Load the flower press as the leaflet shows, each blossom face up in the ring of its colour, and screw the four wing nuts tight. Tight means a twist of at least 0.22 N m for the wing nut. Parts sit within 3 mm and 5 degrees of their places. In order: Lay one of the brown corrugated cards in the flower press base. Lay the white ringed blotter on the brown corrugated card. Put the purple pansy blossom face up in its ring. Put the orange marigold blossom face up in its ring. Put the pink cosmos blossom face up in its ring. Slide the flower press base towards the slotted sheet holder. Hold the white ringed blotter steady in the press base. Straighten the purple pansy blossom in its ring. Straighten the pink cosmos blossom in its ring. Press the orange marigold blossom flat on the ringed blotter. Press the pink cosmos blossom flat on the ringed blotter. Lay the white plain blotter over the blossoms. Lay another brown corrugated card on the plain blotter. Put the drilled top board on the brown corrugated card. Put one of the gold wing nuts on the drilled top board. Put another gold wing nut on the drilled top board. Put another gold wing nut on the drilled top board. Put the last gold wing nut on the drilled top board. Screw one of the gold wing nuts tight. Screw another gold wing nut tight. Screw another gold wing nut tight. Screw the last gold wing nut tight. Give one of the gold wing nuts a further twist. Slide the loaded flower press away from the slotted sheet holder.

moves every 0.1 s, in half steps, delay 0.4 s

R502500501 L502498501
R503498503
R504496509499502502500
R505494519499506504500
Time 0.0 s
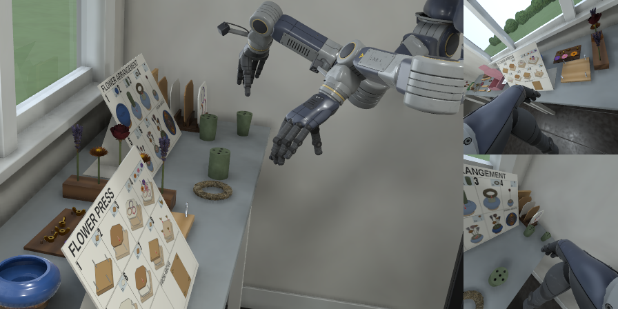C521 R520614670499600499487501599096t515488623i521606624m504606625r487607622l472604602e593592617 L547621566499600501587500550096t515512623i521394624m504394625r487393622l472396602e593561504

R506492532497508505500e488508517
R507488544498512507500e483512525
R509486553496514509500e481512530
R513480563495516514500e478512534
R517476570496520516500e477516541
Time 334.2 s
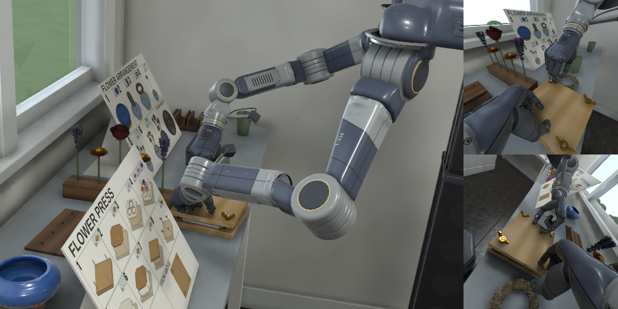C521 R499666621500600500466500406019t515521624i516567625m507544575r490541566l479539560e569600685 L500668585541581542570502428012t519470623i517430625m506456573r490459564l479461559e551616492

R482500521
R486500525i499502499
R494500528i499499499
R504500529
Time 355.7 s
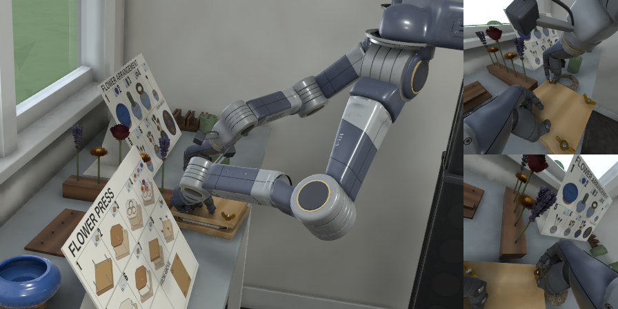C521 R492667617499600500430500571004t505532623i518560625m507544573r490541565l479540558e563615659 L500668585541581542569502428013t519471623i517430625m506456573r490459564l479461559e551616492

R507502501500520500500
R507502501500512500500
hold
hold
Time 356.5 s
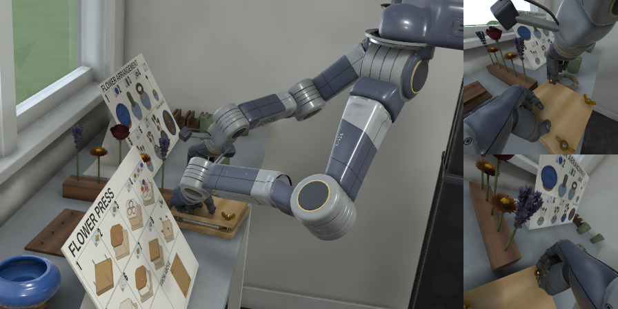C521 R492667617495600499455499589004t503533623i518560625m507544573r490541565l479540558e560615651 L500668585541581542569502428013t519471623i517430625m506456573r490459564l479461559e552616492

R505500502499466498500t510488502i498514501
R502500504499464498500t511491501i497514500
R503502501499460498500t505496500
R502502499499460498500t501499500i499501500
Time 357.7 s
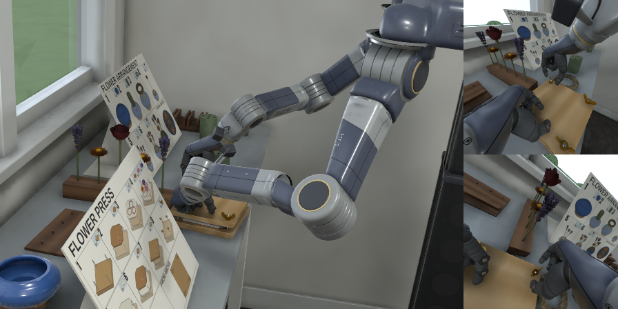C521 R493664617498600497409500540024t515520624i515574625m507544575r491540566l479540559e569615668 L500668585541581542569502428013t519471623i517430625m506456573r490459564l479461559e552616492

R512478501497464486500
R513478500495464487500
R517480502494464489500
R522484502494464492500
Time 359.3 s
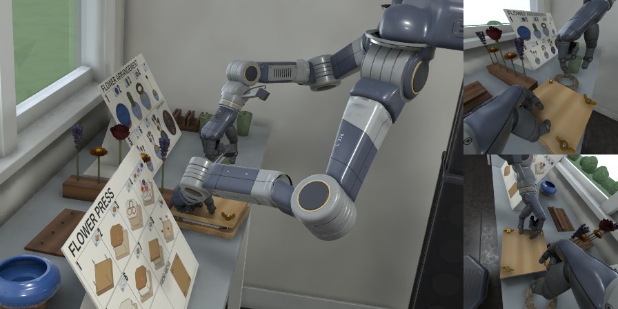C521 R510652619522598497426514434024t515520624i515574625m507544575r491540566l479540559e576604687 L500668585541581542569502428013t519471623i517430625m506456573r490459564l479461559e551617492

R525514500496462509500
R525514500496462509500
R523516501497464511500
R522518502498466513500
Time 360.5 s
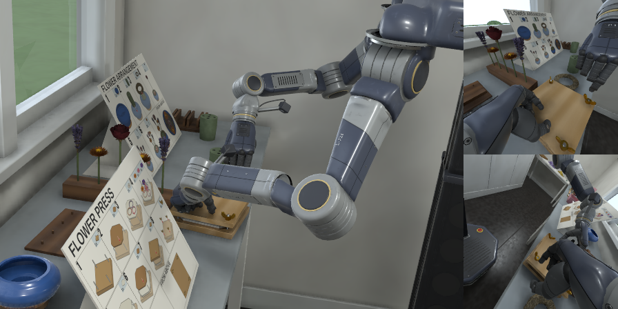C521 R523660620501600500492500400024t515520624i515574625m507544575r491540566l479540559e585609688 L500668585541581542570502428013t519471623i517430625m506456573r490459564l479461559e551616492

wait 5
R504512495
R511524492
R516526487
R517518485
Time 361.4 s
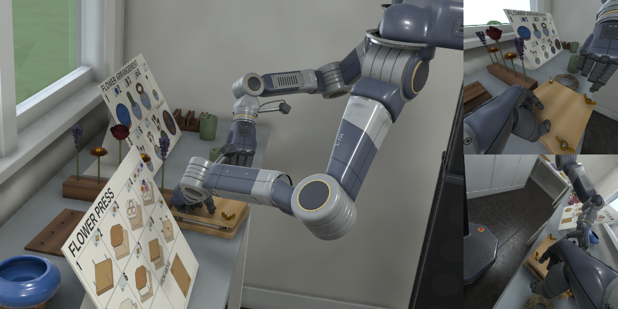C521 R523661620500600500494500400024t515520624i515574625m507544575r491540566l479540559e585609688 L500668585541581542569502428013t519471623i517430625m506456573r490459564l479461559e551616492

R513510482500498500500
R507504478500496500500
R497500477500494500500
R491500478500494500500
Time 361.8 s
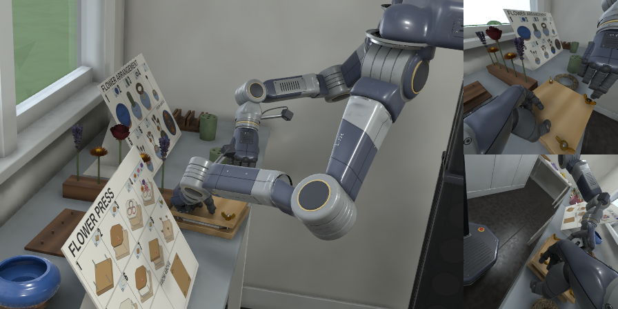C521 R526665618500600500494500400024t515520624i515574625m507544575r491540566l479540559e587611687 L500668585541581542569502428013t519471623i517430625m506456573r490459564l479461559e551616492

R485500481500494500500
R480500488500494500500i500504500
R475500495500496500500
R472502503500496500500i499504501
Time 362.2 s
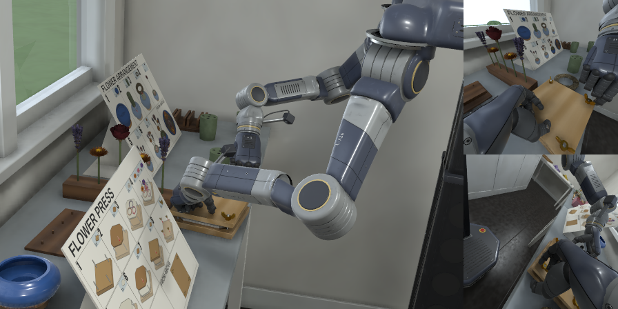C521 R526666614500600500497500400022t515520624i515570625m507544575r491540566l479540559e585612686 L500668585541581542570502428013t519471623i517430625m506456573r490459564l479461559e551616492

R472500512501496502500i499504501
R476500519501496502500i499502500
R483500524500496500500i499499500e491488505
R490500528500494500500
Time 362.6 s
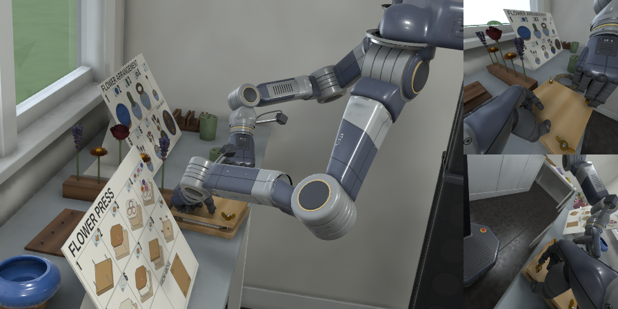C521 R522666611501600500501500400023t515520624i516573625m507544575r491540566l479540559e580611683 L500668585541581542570502428013t519471623i517430625m506456573r490459564l479461559e551616492

R499502528500494500500i499495500
R507502526500496500500i500493499
R513500520500496500500i500492499
R520500512500494500500i501492499
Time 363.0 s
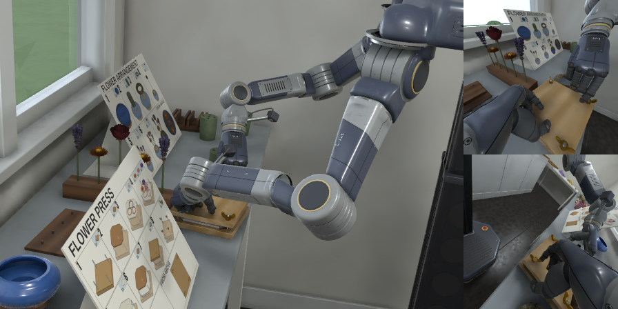C521 R518666615500600500505500400026t515520624i515579626m507544575r491540566l479540559e577610683 L500668585541581542569502428013t519471623i517430625m506456573r490459564l479461559e551616492

R524500503502494499500i501493499
R526500498502494499500i502494499
R524502490500494500500
R522502482500494500500
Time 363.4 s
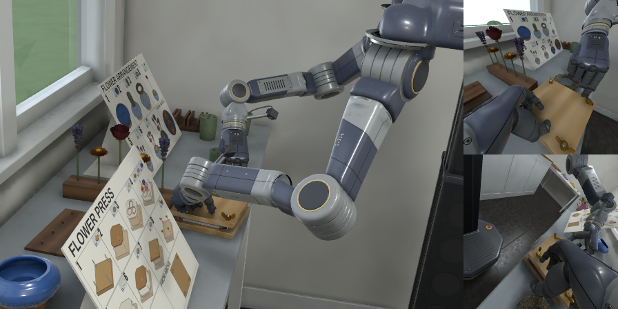C521 R519666619500600499509499400025t515520624i514576625m507544575r491540566l479540559e578609684 L500668585541581542569502428013t519471623i517430625m506456573r490459564l479461559e551616492

R517502476500494500500i501501501
R509500475500494500500i500503501
R501500472500494500500i500505501e478494493
R493500474500494500500i500506501
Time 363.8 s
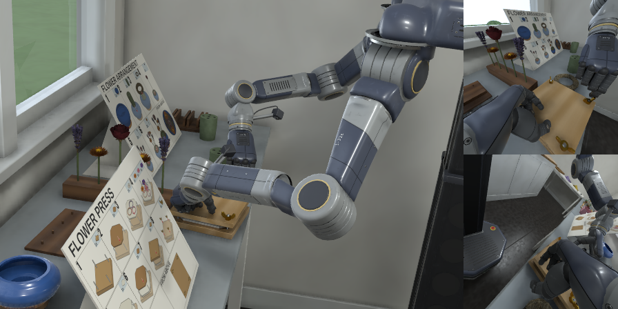C521 R524666619500600500513500401021t515520624i515568624m507544575r491540566l479540559e581610685 L500668585541581542569502428013t519471623i517430625m506456573r490459564l479461559e551616492

R484502481500494500500i499507501
R477502487500494500500i499508501
R474500493500496500500
R473500500500496500500i499506500
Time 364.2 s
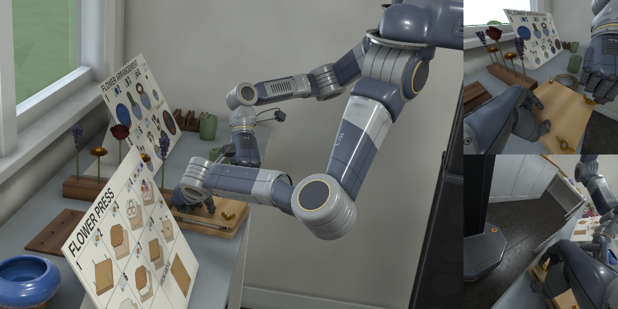C521 R525666614500600500517500401020t515520624i516568625m507544575r491540566l479540559e579610684 L500668585541581542570502428013t519471623i517430625m506456573r490459564l479461559e551616492

R472500508500496500500
R474500516500496500500i498501500
R480500522501496502500i498498500
R488500524501494502500i499495500
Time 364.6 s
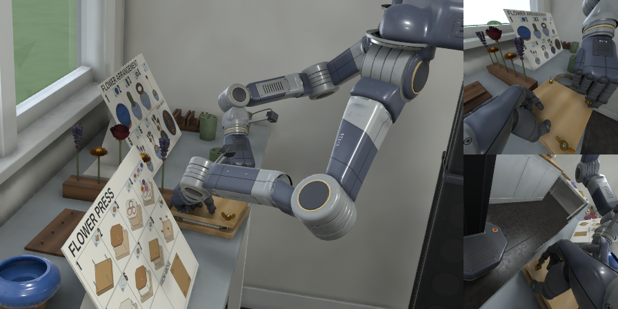C521 R521666611500600500521500402024t515520624i516575626m507544575r491540566l479540559e574609681 L500668585541581542570502428013t519471623i517430625m506456573r490459564l479461559e551617492

R498500526500494500500i500493500
R504500525500496500500i501492500
R513500520500496500500i501492499
R518500513500494500500i502492499
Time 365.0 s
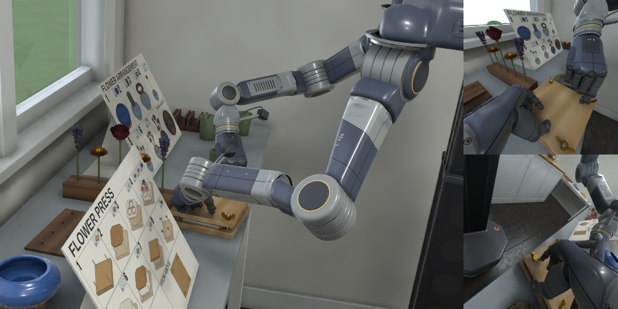C521 R517666614500600500525500403027t515520624i514580626m507544575r491540566l479540559e570607680 L500668585541581542569502428013t519471623i517430625m506456573r490459564l479461559e551617492

R523500506500494500500i502493499
R527500500500494500500e509498509
R527502491502494499500i501497500
R523502484502494499500
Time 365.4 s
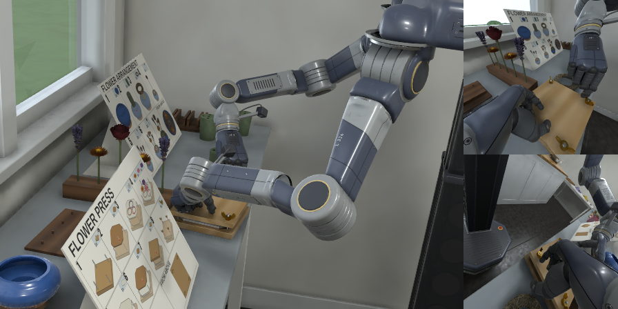C521 R518666619500600500528500404024t515520624i514575625m507544575r491540566l479540559e571607681 L500668585541581542569502428013t519471623i517430625m506456573r490459564l479461559e551617492

R518502479499494498500i500502500
R512502476499494498500i500504501
R502500474500494500500i500506501
R493500474500494500500i500507501
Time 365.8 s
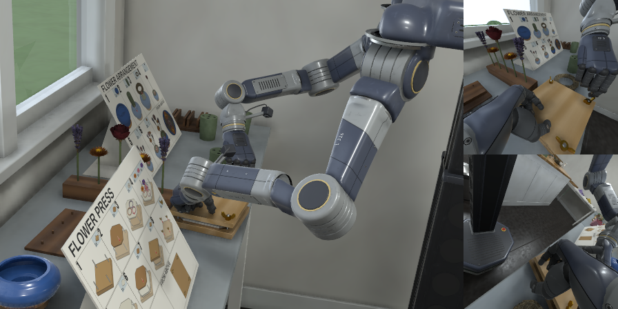C521 R523666618500600500532500405021t515520624i515568625m507544575r491540566l479540559e574607683 L500668585541581542569502428013t519471623i517430625m506456573r490459564l479461559e551616492

R484500479500494500500i500507501
R480500483500494500500i499507501
R475500491501496502500i499506500
R471500497499496503500
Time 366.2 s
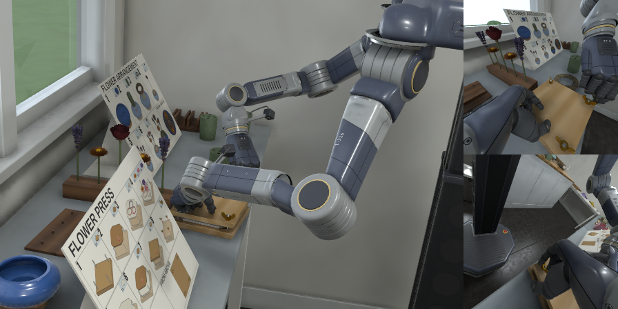C521 R524666614500600500536500407021t515520624i516568625m507544575r491540566l479540559e573608681 L500668585541581542569502428013t519471623i517430625m506456573r490459564l479461559e551616492

R470500507498496501500i498503500
R473500514500496500500i498500500
R481500519501494502500i499497500
R487500523500494500500i500495499
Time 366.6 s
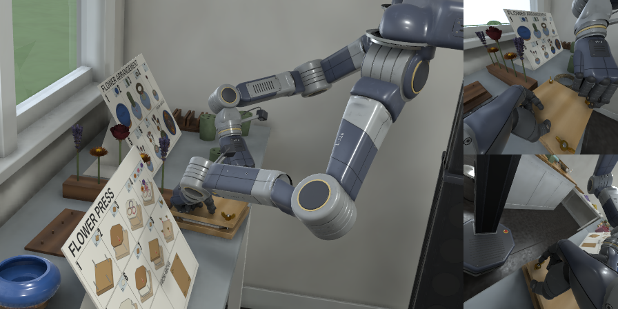C521 R520666611500600500540500409025t515520624i516576626m507544575r491540566l479540559e568607677 L500668585541581542570502428013t519471623i517430625m506456573r490459564l479461559e551616492

R494500523500496500500i500493499
R503500523500496500500i500492499
R513500520500494500500i501492500e507494514
R519500515500494500500
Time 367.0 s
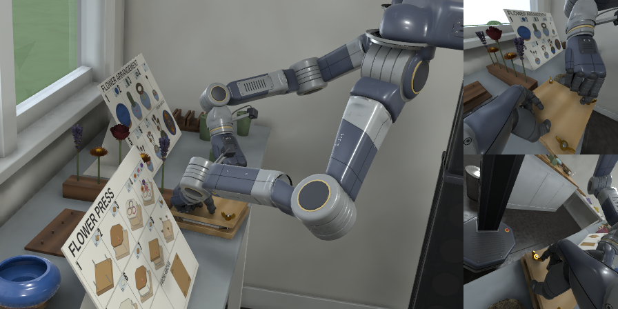C521 R515666614500600500544500410027t515520624i514580626m507544575r491540566l479540559e564605675 L500668585541581542569502428013t519471623i517430625m506456573r490459564l479461559e551616492

R523500509502494499500i502494500
R528502501502494499500
R529502494500494500500
R525502487500494500500
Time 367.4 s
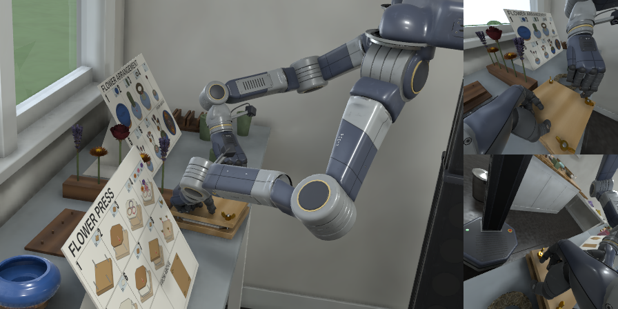C521 R516666618500600500548500412024t515520624i514574625m507544575r491540566l479540559e565604677 L500668585541581542569502428013t519471623i517430625m506456573r490459564l479461559e551616492

R519502481500494500500i500503500
R513502477500494500500i500504500
R504502473500494500500i500506501
R495500473500494500500i500507501
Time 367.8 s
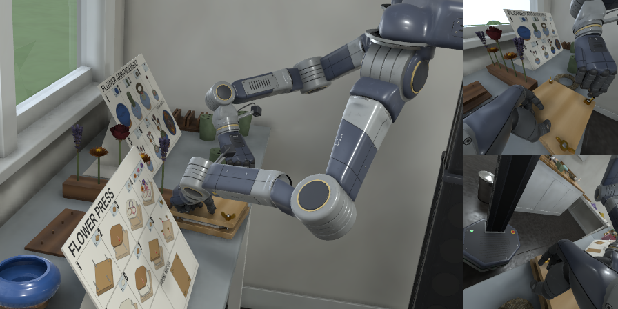C521 R521666618500600500551500414021t515520624i515568625m507544575r491540566l479540559e567605679 L500668585541581542569502428013t519471623i517430625m506456573r490459564l479461559e552616492

R486500478500494500500i499508501
R480500483500496500500i499507501
R475500491500496500500
R470500495500496500500i498504500
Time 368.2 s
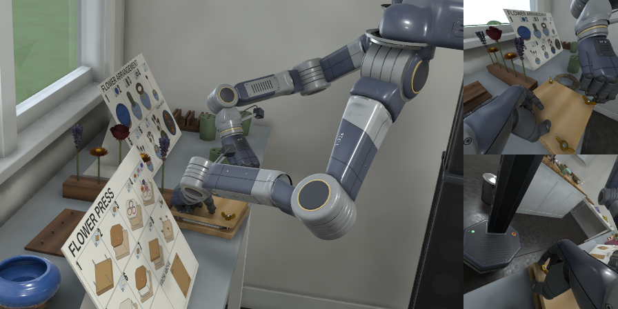C521 R523667613500600500555500416021t515520624i516568625m507544575r491540566l479540559e567606678 L500668585541581542570502428013t519471623i517430625m506456573r490459564l479461559e551616492

R470500502500496500500i498501500
R473500509501496502500i499498499
R484500508i499496499
Ri500494499
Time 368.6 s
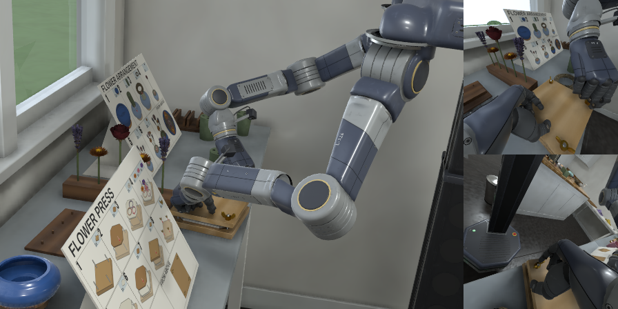C521 R519667610500600500558500419025t515520624i516577626m507544575r491540566l479540559e562604673 L500668585541581542570502428013t519471623i517430625m506456573r490459564l479461559e551616492

R499498503500500500500i500493500
R499498503i501493500
Ri501493500e496494502
Ri501493499
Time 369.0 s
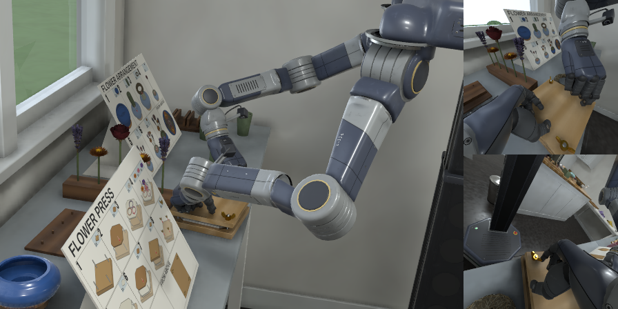C521 R515667611500600500560500420026t515520624i514579625m507544575r491540566l479540559e558603670 L500668585541581542569502428013t519471623i517430625m506456573r490459564l479461559e551616492

Ri501493499
hold
hold
Ri501495499
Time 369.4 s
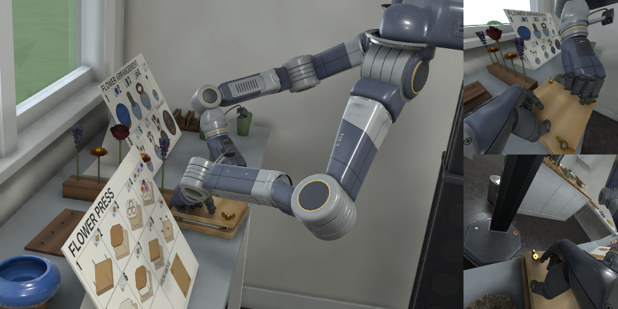C521 R515667611500600500560500420025t515520624i514575626m507544575r491540566l479540559e558602670 L500668585541581542570502428013t519471623i517430625m506456573r490459564l479461559e551616492

hold
R498500505500498500500
R493500513500496500500
R494500519500496500500i501497500
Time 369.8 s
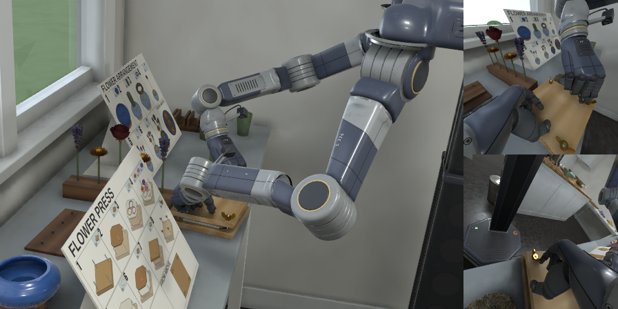C521 R515667611500600500560500420023t515520624i515573625m507544575r491540566l479540559e558602670 L500668585541581542569502428013t519471623i517430625m506456573r490459564l479461559e551617492

R498500522500494500500
R505500522500494500500
R515500519500494500500i501499500
R521500514500494500500
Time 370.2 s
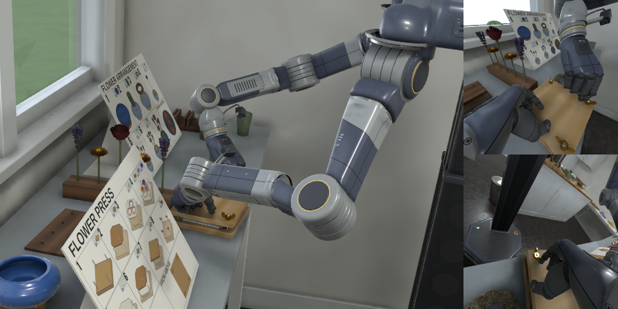C521 R514667613500600500561500421023t515520624i515572625m507544575r491540566l479540559e558602670 L500668585541581542569502428013t519471623i517430625m506456573r490459564l479461559e551617492

R526500507500494500500i500501500
R527502500
R526502493499496498500i500502501
R523502488i500503501e505502506
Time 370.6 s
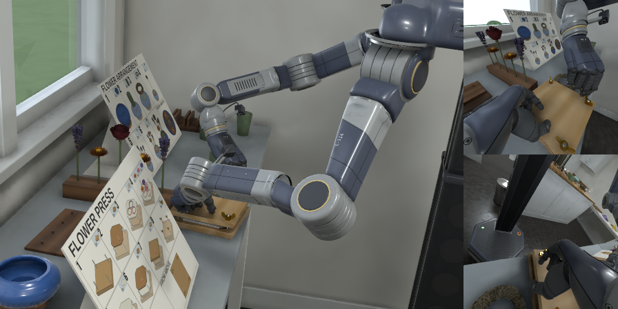C521 R515667617500600500564500424022t515520624i516570625m507544575r491540566l479540559e559602672 L500668585541581542569502428013t519471623i517430625m506456573r490459564l479461559e551616492

R519502481i500505501
R511500478
R503500476i499506501
R494500476i499506500
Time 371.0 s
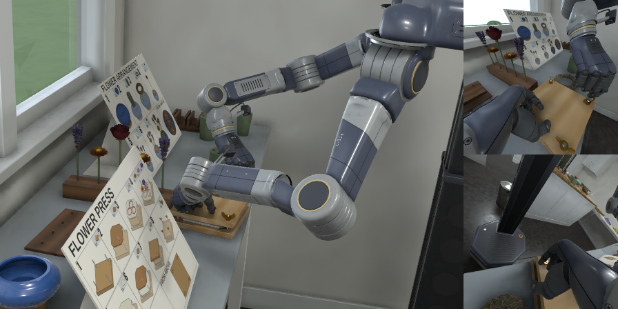C521 R520667617500600500567500425021t515520624i515569625m507544575r491540566l479540559e562603674 L500668585541581542569502428013t519471623i517430625m506456573r490459564l479461559e551616492

R486500478i499505500
R481498485
R480498492
hold
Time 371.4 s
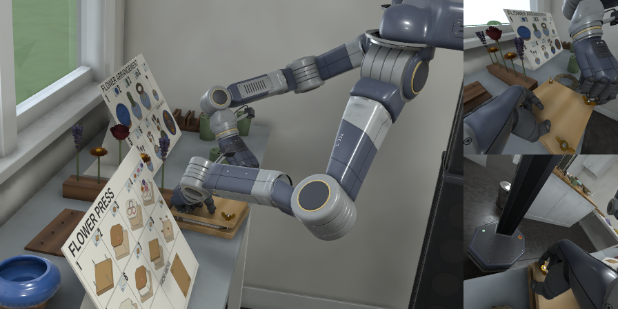C521 R522667613501600500567500426023t515520624i516572626m507544575r491540566l479540559e562603674 L500668585541581542569502428013t519471623i517430625m506456573r490459564l479461559e551617492

R505498502
R514498506i499498500
R512498505i499497500
Ri500497500
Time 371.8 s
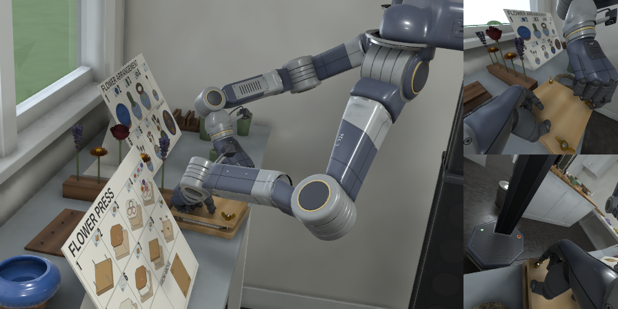C521 R519667610501600500567499426025t515520624i515577626m507544575r491540566l479540559e559603670 L500668585541581542569502428013t519471623i517430625m506456573r490459564l479461559e551617492

hold
hold
hold
R503500496499498503500t500503500i500495500
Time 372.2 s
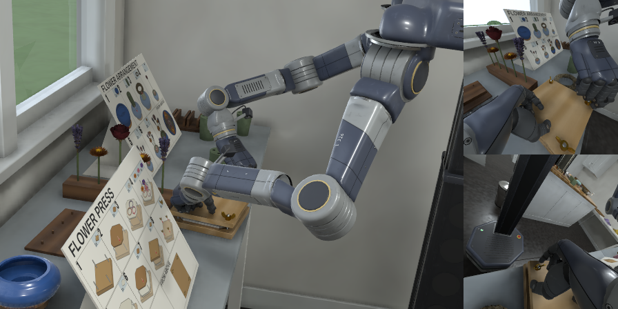C521 R521666611500600500567500426024t515520624i514575626m507544575r491540566l479540559e560603672 L500668585541581542570502428013t519471623i517430625m506456573r490459564l479461559e551617492

R508498494498498505500t500511500i500493500
R508500494498498505500i500493500
R506500495500498504500t500504500i500493500
R504502495500496504500t500503499i500494499
R504502495t501513496i502484495m500500497r500501498l500500499
R504502495499498503500t500503500i501495499m499500500r499500500l500499500
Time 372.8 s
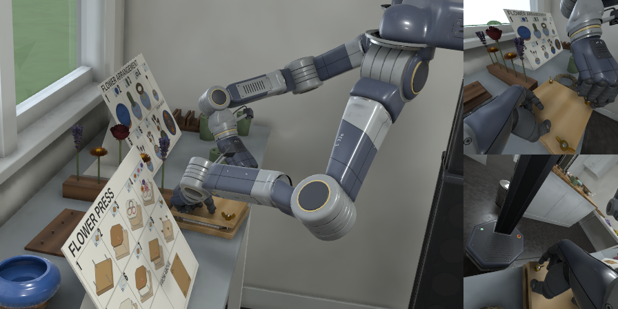C521 R521666610498600499568500426018t515523624i515570626m507544575r491540566l479540559e561604672 L500668585541581542569502428013t519471623i517430625m506456573r490459564l479461559e551617492

R503504496499500503500t500503500i501495499m500500498r500500499l500500499
R502504499500508500500t500494502i499507502m500500501r500500502l500500501
R500504500499518498500t500495501i499507501m500500501r500500501e508502507
R498502501500528496500t500495501i498508502
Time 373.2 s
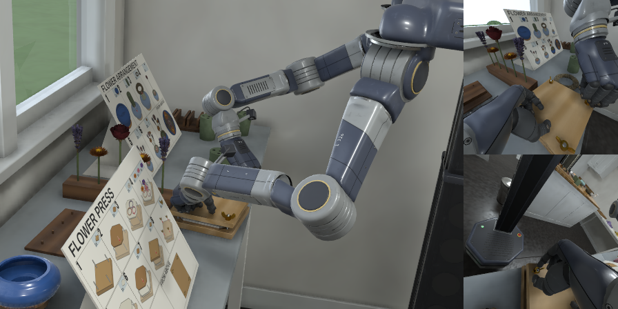C521 R522666609496600499569502428004t515533623i516560625m507544574r491540565l479540559e562604673 L500668585541581542569502428013t519471623i517430625m506456573r490459564l479461559e551617492

R500500500499534494500t500499500i499502500
R500500500500536496500i500499500
R499500498500536496500
R499498498500536496500
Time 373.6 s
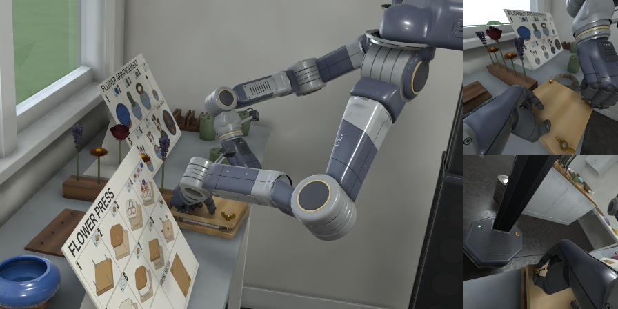C521 R523667608495600499565502424006t515531624i516562625m506544574r490540566l478539559e563605674 L500668585541581542569502428013t519471623i517430625m506456573r490459564l479461559e551616492

R500498500501538497500e527510517
R500500500500538500500
R500500500500538500500t501502500
R500500500500538500500
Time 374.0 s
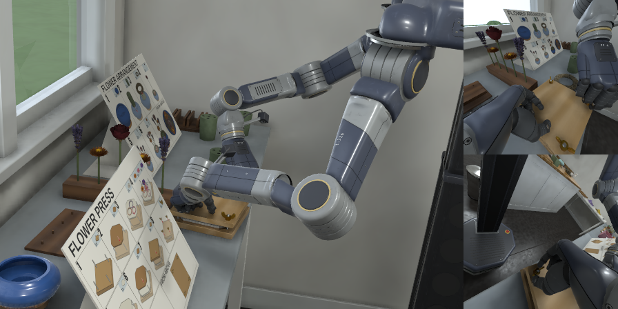C521 R523667608499600500542500409008t515530624i515563625m506544574r490540566l478539560e568608677 L500668585541581542570502428013t519471623i517430625m506456573r490459564l479461559e552616492

R500500500500536500500t502502500
R500500500500536500500t502502500e531510511
R500500500500538500500
R500500500500538500500
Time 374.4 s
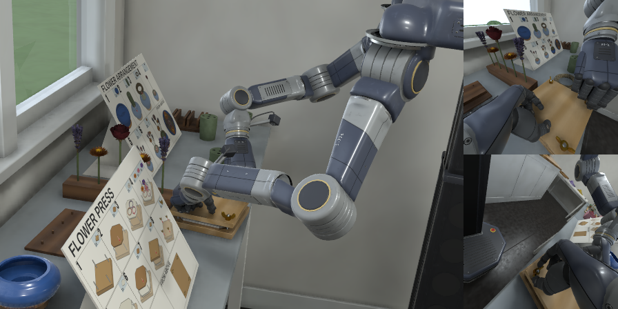C521 R523667608500600500515500401009t514529624i515563626m506544574r490540566l478539560e575611680 L500668585541581542570502428013t519471623i517430625m506456573r490459564l479461559e551616492

R501500497500538500500t502502499
R499500498500538500500
R500500500500536500500t502503499i499499499
R500500500500536500500
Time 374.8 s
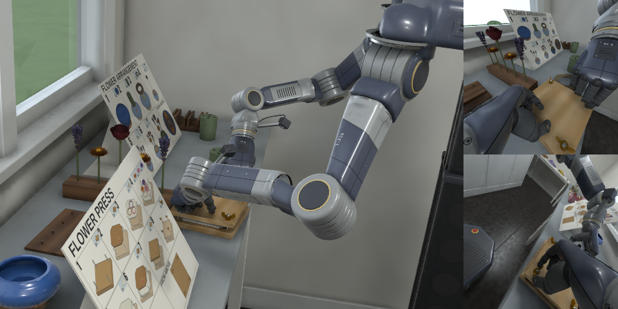C521 R522667608500600500487500401008t514530625i515563626m506544574r490540566l478539560e582613683 L500668585541581542569502428013t519471623i517430625m506456573r490459564l479461559e551616492

R500498500500538500500e529516494
R500498500500538500500i500499500
R499498498501538502500t502507499i501494499m500500499r500500499l501500499
R499498498501538502500t502513497i502489497m500500497r500500497l501500497
